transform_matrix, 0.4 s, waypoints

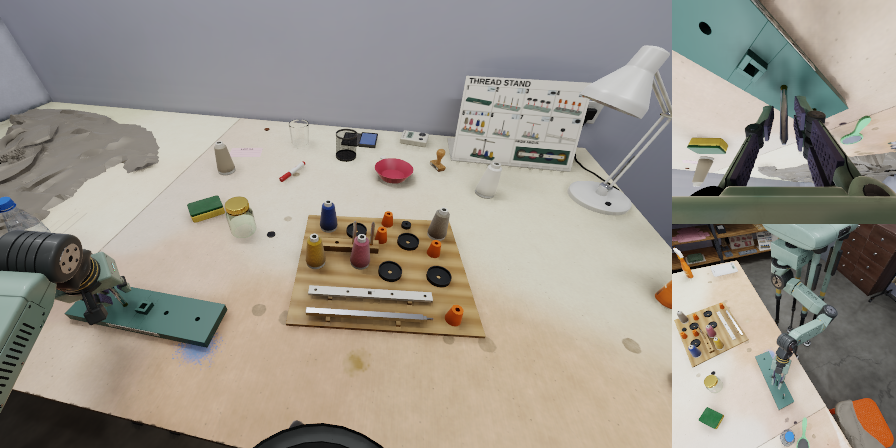R 670 394 822, 42 19 -88, -41 91 0, 26. Base. Camera 238 -12 1347, 73 -11 -67, -15 -99 0
matrix: -0.808 -0.408 0.425 0.670 -0.360 0.913 0.192 0.394 -0.466 0.002 -0.885 0.822; gripper: 0.026
base: 0.000 0.000 0.000

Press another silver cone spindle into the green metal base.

matrix: -0.808 -0.408 0.426 0.670 -0.360 0.913 0.192 0.392 -0.467 0.002 -0.884 0.869
